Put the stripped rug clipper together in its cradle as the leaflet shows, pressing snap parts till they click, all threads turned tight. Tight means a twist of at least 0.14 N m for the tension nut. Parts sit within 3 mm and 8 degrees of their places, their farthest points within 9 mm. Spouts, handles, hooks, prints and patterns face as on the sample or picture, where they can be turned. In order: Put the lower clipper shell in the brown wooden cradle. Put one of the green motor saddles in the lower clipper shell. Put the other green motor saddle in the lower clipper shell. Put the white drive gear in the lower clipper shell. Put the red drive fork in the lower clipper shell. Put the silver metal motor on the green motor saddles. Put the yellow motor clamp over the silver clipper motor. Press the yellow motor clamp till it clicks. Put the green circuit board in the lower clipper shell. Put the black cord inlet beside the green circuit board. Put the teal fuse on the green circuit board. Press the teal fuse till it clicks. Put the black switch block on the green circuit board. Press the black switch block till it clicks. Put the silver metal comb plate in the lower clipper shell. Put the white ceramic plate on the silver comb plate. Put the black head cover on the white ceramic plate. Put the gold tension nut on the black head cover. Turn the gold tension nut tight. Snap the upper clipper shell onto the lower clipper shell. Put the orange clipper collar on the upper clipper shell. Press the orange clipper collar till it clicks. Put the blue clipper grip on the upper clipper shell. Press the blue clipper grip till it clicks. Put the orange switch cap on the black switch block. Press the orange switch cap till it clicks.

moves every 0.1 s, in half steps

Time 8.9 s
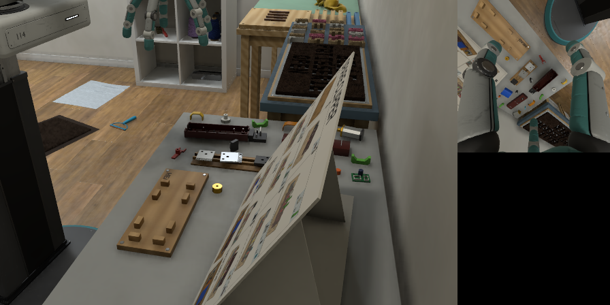C530 R472562482500600500535500594158t500410647i585472647m553573647r447573647l415472647e389448514

R496498500
B504497500
B513490500
R500500496 B525481500
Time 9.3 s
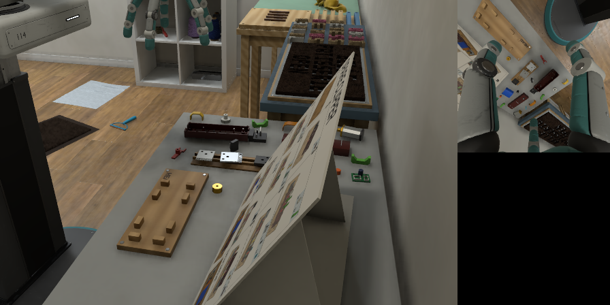C530 R473562480500600499535501594158t500410647i585472647m553573647r447573647l415472647e391448511

B535473500
B542469500
B543468500
B538471501
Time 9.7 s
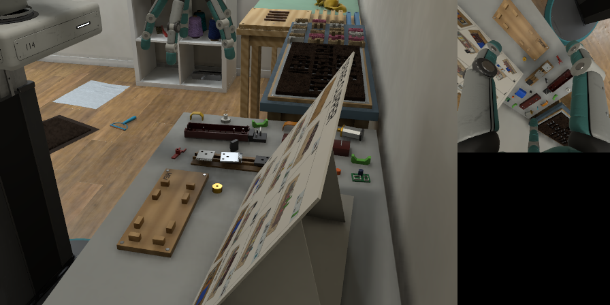C530 R486563460500600500535500594158t500410647i585472647m553573647r447573647l415472647e402448494

B529477501
B518486500
hold
hold
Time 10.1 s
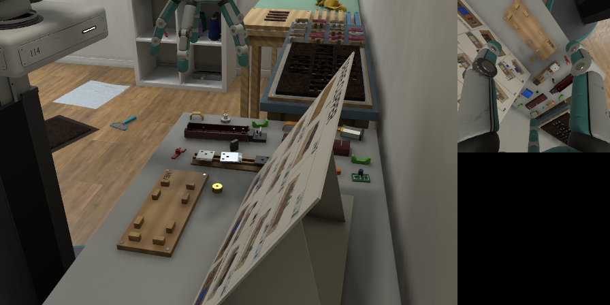C530 R490562453500600500535500594158t500410647i585472647m553573647r447573647l415472647e407448484

hold
hold
hold
hold
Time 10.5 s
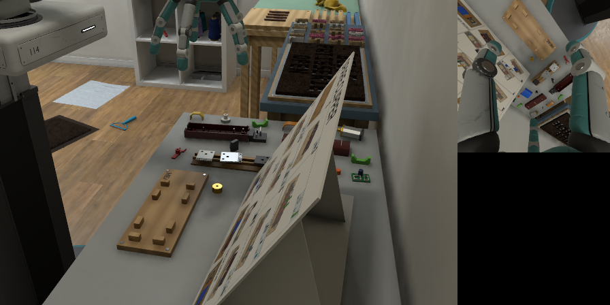C530 R490562454500600500535500594158t500410647i585472647m553573647r447573647l415472647e408448485

hold
hold
hold
R498504500
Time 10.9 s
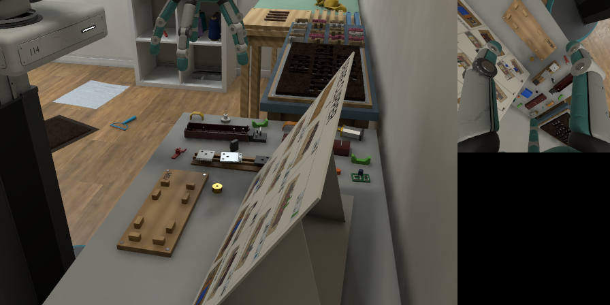C530 R490562453500600500535500594158t500410647i585472647m553573647r447573647l415472647e408448485

R498516498e502518500
R498532498e500536500
R496546500e500546500
R496552500e504546498
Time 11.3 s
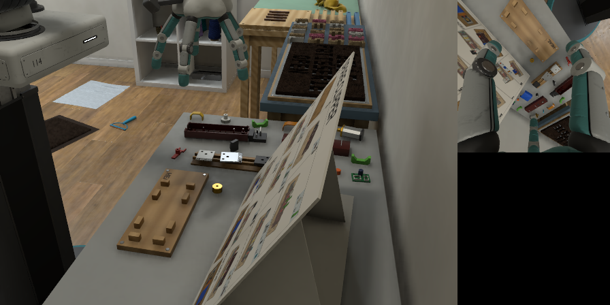C530 R490571453500600500535500594158t500410647i585472647m553573647r447573647l415472647e408454484

R496548500e502544498
R498542500e500542500
R498538500e500542500
R498538500e500542500
